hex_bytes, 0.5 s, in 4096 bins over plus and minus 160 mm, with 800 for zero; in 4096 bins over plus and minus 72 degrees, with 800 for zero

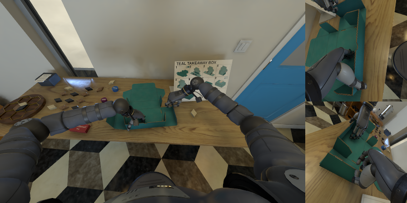R 133 549 427, -7 100 0, -99 -7 -9, 7, tips 15 32 101, 18 66 107, 6 43 74, -10 40 66, -22 39 60. L -104 582 310, -23 96 -18, -73 -29 -62, 96, tips 16 8 123, 21 -106 124, 4 -105 126, -12 -107 122, -28 -104 102. Base. Head -6 49. Camera 616, 0 75 66, 100 0 0

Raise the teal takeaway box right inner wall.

83788A8538667FF808DE48147DF81F8008008008008008008008008008008008008008008008017FA8050007FA7F27F88008008008097E47F48008008008008008007FF800800800800
